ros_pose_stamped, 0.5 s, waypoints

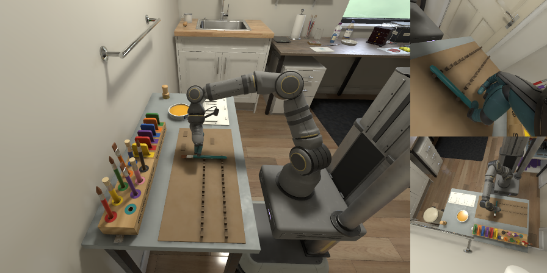R 451 -55 41, 0 0 -100, 0 100 0, 9, tips 14 24 91, 14 55 92, 5 36 62. Base. Camera 424 461 577, 1 -75 -66, -100 -2 1
pose: {position: {x: 0.4513, y: -0.0545, z: 0.0415}, orientation: {x: 0.001, y: -1.000, z: -0.002, w: 0.000}}
gripper: {position: 0.0093}
thumb: {thumb_x: 0.0142, thumb_y: 0.0235, thumb_z: 0.0910}
index: {index_x: 0.0145, index_y: 0.0547, index_z: 0.0920}
middle: {middle_x: 0.0049, middle_y: 0.0361, middle_z: 0.0618}
base: {forward: 0.0000, left: 0.0000, turn_left: 0.000}

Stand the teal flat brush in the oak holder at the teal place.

pose: {position: {x: 0.4528, y: -0.0541, z: 0.0139}, orientation: {x: 0.001, y: -1.000, z: -0.002, w: -0.001}}
gripper: {position: 0.0113}
thumb: {thumb_x: 0.0142, thumb_y: 0.0225, thumb_z: 0.0909}
index: {index_x: 0.0145, index_y: 0.0567, index_z: 0.0919}
middle: {middle_x: 0.0048, middle_y: 0.0365, middle_z: 0.0613}
